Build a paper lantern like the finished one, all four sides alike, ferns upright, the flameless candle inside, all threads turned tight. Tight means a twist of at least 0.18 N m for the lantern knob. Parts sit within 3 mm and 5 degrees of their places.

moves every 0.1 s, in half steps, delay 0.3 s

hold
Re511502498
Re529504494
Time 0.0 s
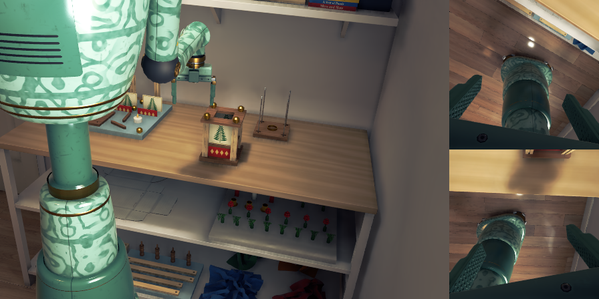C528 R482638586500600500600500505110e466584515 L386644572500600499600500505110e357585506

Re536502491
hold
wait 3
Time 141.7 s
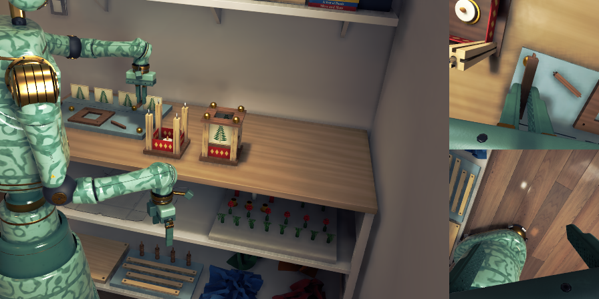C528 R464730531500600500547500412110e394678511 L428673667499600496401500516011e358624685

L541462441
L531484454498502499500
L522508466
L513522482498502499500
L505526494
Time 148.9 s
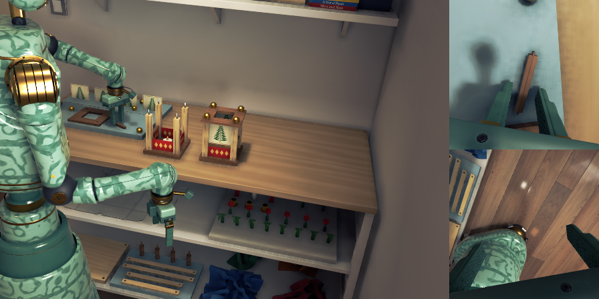C528 R464730531500600500547500412110e394678511 L396705680499600500440499420032e329627688

hold
hold
L500498500500500500468
hold
hold
hold
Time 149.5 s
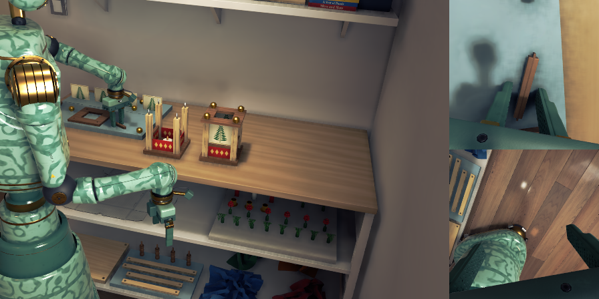C528 R464730531500600500547500412110e394678511 L396707680499600500440499420030e329627688

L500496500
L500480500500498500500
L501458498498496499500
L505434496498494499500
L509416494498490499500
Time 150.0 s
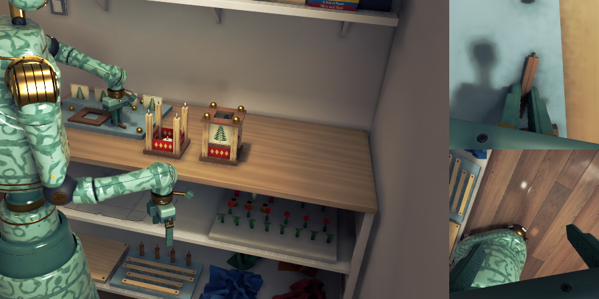C528 R464730531500600500547500412110e394678511 L396705680499600500440499420011e329627688

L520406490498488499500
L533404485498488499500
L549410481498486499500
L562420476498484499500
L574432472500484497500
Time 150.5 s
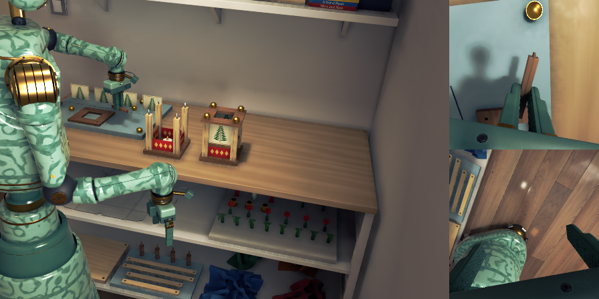C528 R464730531500600500547500412110e394678511 L400685679501600499447500415012e328620690

L584446467500484497500
L589460466500484497500
L593468464500486497500
L597476462500486497500
L597482462500486497500
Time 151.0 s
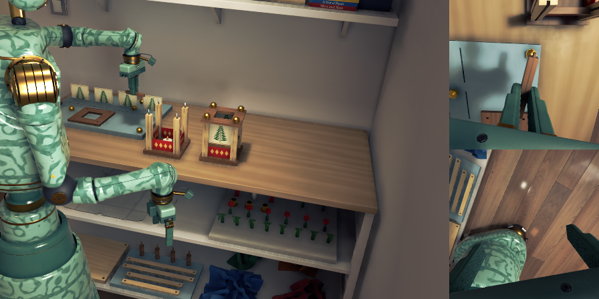C528 R464730531500600500547500412110e394678511 L422665671503600499462500408011e351616689

L594486462499486494500
L589492466499486494500
L574508472501488496500
L554526480501490496500
L530534490500492497500
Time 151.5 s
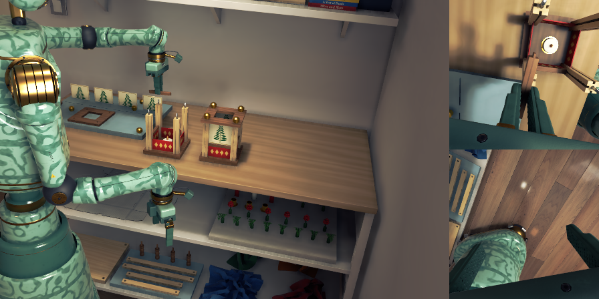C528 R464730531500600500547500412110e394678511 L449660661505600498475500403011e376613679

L510534497500496497500
L502522501500498497500
hold
L498500499
hold
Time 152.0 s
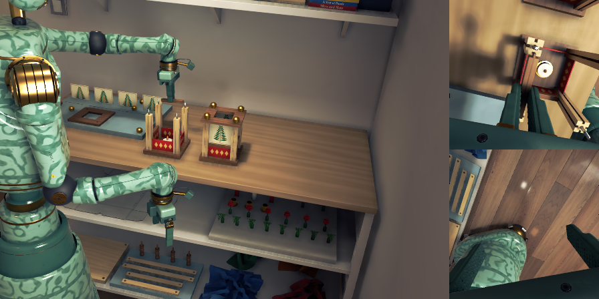C528 R464730531500600500547500412110e394678511 L457667658507600499481500402011e382617673

L498502499
L497506498
L496510495
L497510498
L497508500
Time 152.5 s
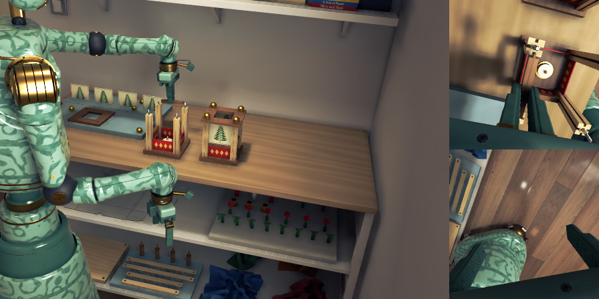C528 R464730531500600500547500412110e394678511 L456668658507600499481500402011e382617673

L496508502
L494508501
L497510500
L498510499
L498506499
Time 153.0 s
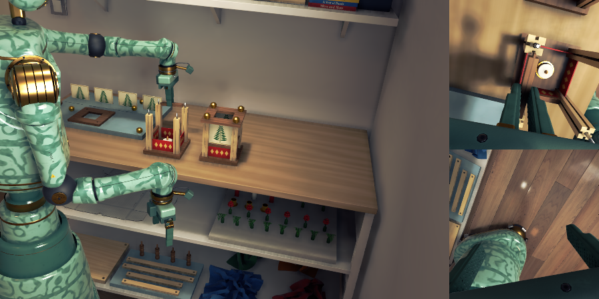C528 R464730531500600500547500412110e394678511 L455671658507600499481500402011e381619674

hold
L500500500
hold
L500500500502500501500
L498502499501500506500
L498508499503500510500
L501518498503500510500
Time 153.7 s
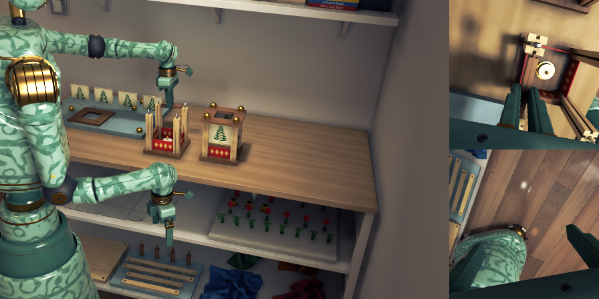C528 R464730531500600500547500412110e394678511 L456673658507600499481500402011e381620673

L500530500501500508500
L500548500
L500560500
L500562500
L500558500
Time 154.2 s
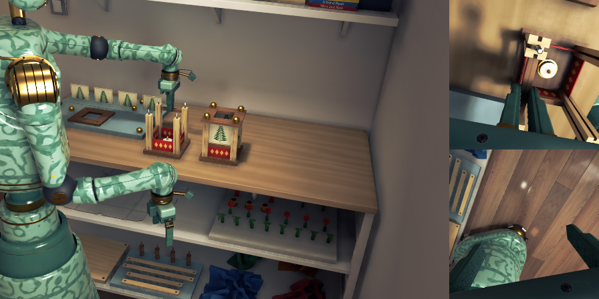C528 R464730531500600500547500412110e394678511 L456677657499600500481500402011e385621670

L500544500500500500500
L498530499
L498518499
L500512500
L500506500
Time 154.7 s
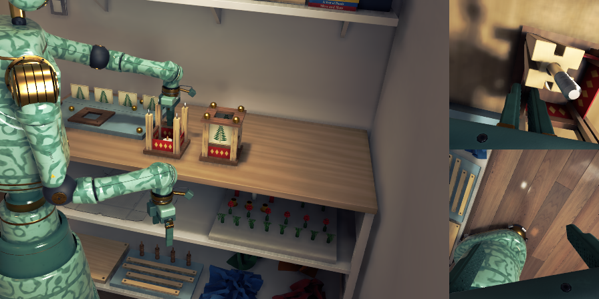C528 R464730531500600500547500412110e394678511 L456694658498600500481500402011e385629665

hold
hold
L500502500500500500521
hold
L498500499
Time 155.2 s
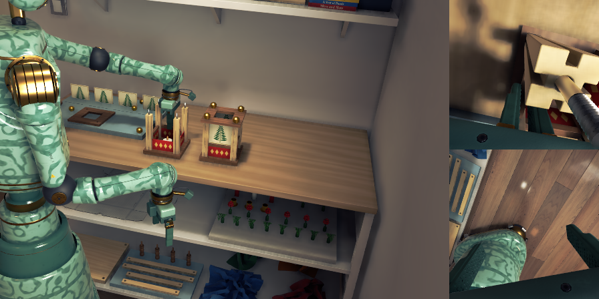C528 R464730531500600500547500412110e394678511 L456696658499600500481500402011e385630665

hold
L499486502
L499468502
L498448499
L498430499
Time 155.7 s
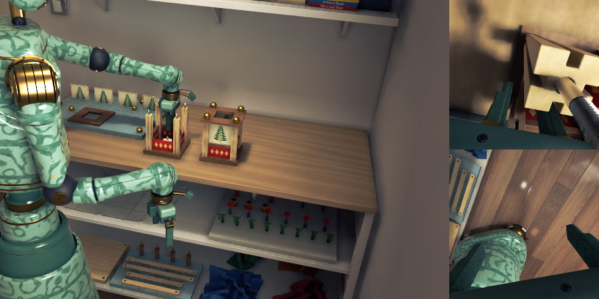C528 R464730531499600500547500412110e394678511 L456696657499600500481500402032e385630665

L497416500500502500500
L495410504500504500500
L485410514500508500500
L470418530502512501500
L453438548500514503500
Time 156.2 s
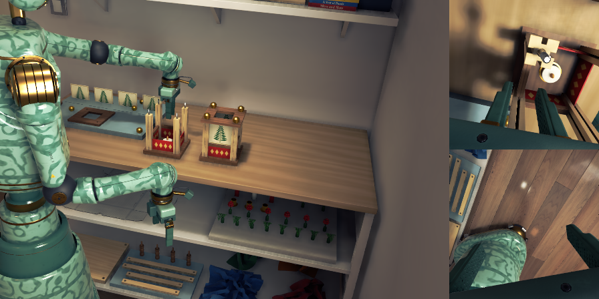C528 R464730531499600500547500412110e394678511 L455678658499600500480500402032e384620670

L437464563499516502500
L428488571500514500500
L426502575500514500500
L426510575499514502500
L426512575499512502500
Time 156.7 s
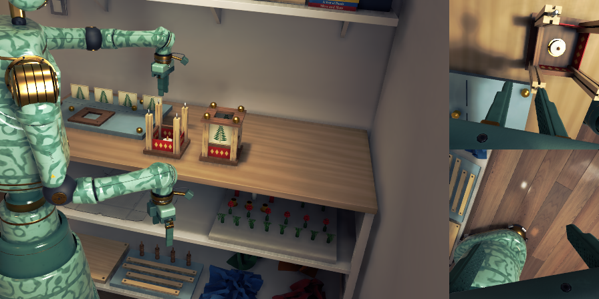C528 R464730531499600500547500412110e394678511 L444661670499600501468501405032e371614682

L426512575500512500500
L427510573500514500500
L427510573502512501500
L428512571502512501500
L437520563500512500500
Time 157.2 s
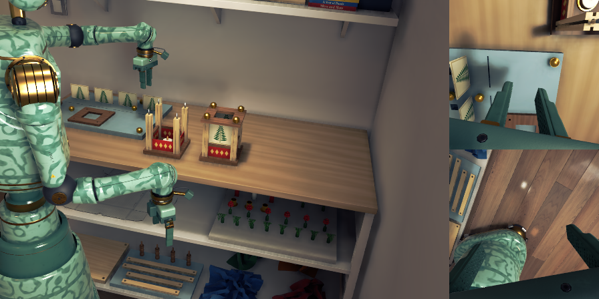C528 R464730531499600500547500412110e395678511 L425664688500600500457500410032e353615689

L452534549500510500500
L469542532500508500500
L485540514502506501500
L495526504
L500510500
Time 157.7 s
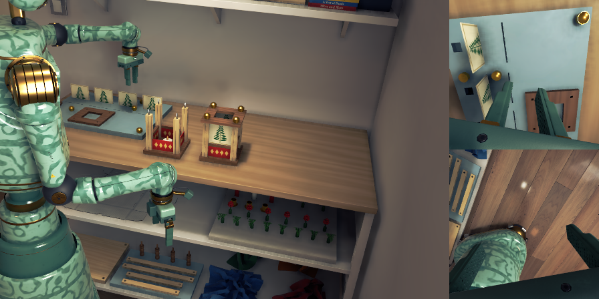C528 R464730531500600500547500412110e394678511 L406671707500600500446500416032e336616691

hold
hold
L500500500
R498512499e500512500 L500512500e500520500
R498528499e500530500 L500528500e502538501
R500540500e500542500 L500542500e499546504
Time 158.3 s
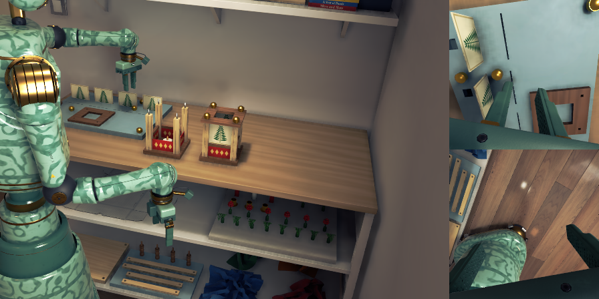C528 R464730531500600500547500412110e394678511 L405676708499600501445500417032e335618691

R500542500e501544498 L500540500e498544506
R500534500e501538498 L498530499e498538506
R500516500e501522498 L498514499e498522503
hold
hold
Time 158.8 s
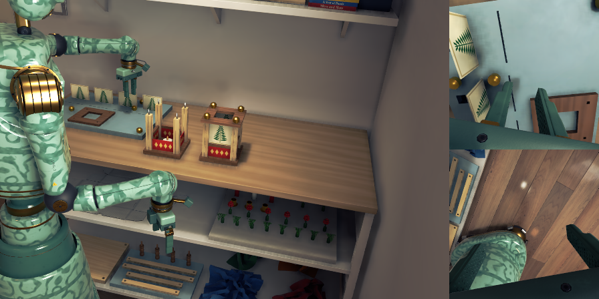C528 R463739531499600500547500411110e394688511 L405685708499600501445500417032e335629692

hold
R500500500
hold
L491500509500502500500
L478498521500504500500
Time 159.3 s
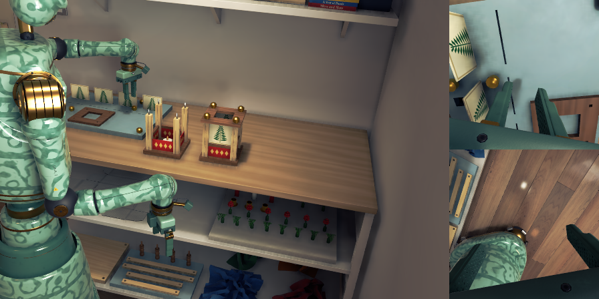C528 R464740531500600500547500412110e395689511 L405686708499600501445500417032e335630692

L461500536498508499500
L448500551498510499500
L439500560500512500500
L432500567500514500500
L429500570500514500500
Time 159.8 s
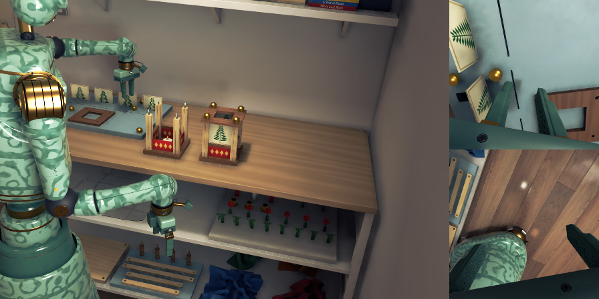C528 R464740531500600500547500412110e395689511 L399686714500600500441500419032e329628692

L430500573501514498500
L428500571503514500500
L429500570502514501500
L429500570500514500500
L431500571500514500500
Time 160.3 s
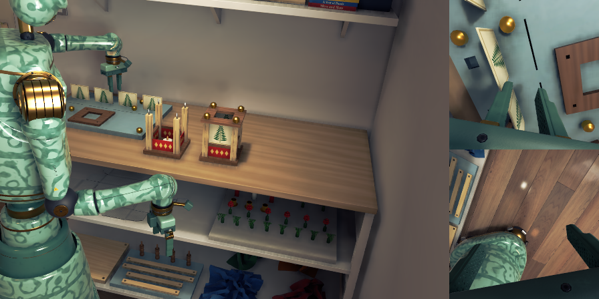C528 R464740531500600500547500412110e395689511 L380686733500600500431500428032e320624692

L433510568502514501500
L440524563502514501500
L453542548502514501500
L469556532503512500500
L484556518502508501500
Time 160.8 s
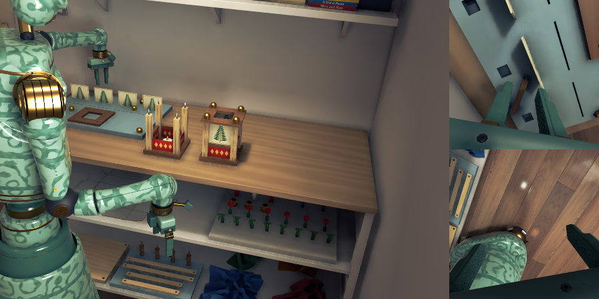C528 R464740531500600500547500412110e395689511 L361688752500600499422500438032e323626692

L495544506502506501500
L502526501
L500510500
L500500500500500500500
hold
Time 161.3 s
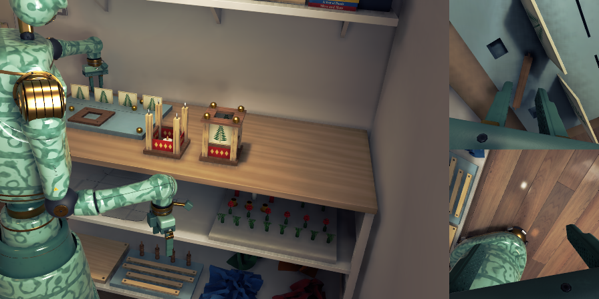C528 R464740531500600500547500412110e395689511 L354700758500600499417500444032e331631692

hold
hold
L500500500
L499502502
L501512506
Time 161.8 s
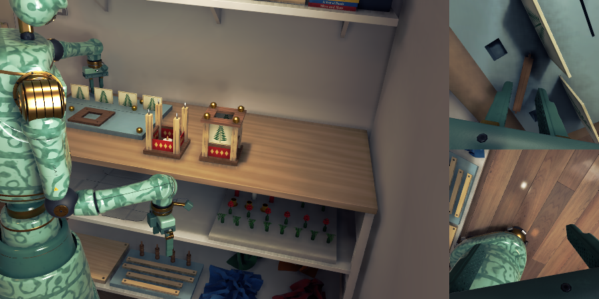C528 R464740531500600500547500412110e395689511 L354701759500600500417500445032e332632691

L501522508
L501526506
L499520502
L498510499500500503500
hold
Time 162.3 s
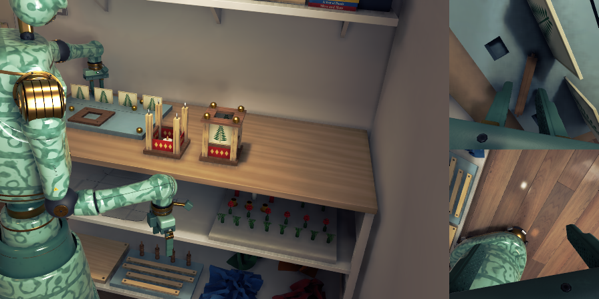C528 R464740531500600500547500412110e395689511 L355705760501600499417500445032e342632691

hold
L499500502500500500468
hold
L500498500
Le494500498
